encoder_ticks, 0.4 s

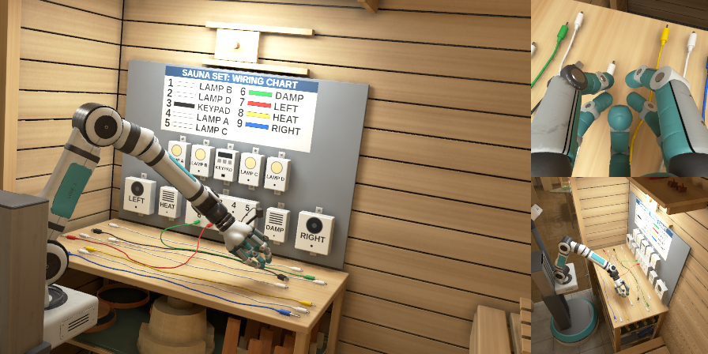R joints 28 15 112 110 -32 64, 546 -398 84, 26 -71 -66, -71 33 -63, 25, tips 0 -24 147, 24 -8 147, 10 13 147, 13 -17 93, -16 -5 146. Torso joints 588. Base. Camera -893 -927 609, 92 35 -17, 37 -92 11
2364,2221,3326,3299,1679,2779,25,0,-24,147,24,-8,147,10,13,147,13,-17,93,-16,-5,146,588,0,0,2048

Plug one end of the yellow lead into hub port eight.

2430,2305,3201,3464,1576,2683,25,0,-25,147,24,-8,147,10,14,146,13,-17,94,-15,-5,146,588,0,0,2048
